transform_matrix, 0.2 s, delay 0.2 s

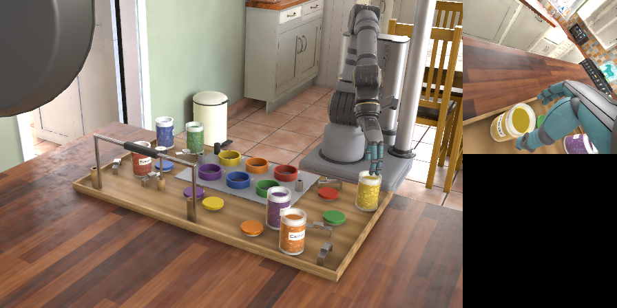R 373 174 131, 0 -1 -100, 87 49 0, 68, tips 13 -1 105, 20 80 105, 5 80 105. Base. Camera 1581 474 705, -78 -46 -42, -51 86 2
matrix: -0.489 0.872 0.001 0.373 0.872 0.489 -0.006 0.174 -0.005 -0.002 -1.000 0.131; gripper: 0.068; thumb: 0.013 -0.001 0.105; index: 0.020 0.080 0.105; middle: 0.005 0.080 0.105
base: 0.000 0.000 0.000

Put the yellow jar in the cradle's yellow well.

matrix: -0.496 0.868 0.003 0.373 0.868 0.496 -0.005 0.175 -0.006 0.001 -1.000 0.123; thumb: 0.013 -0.001 0.104
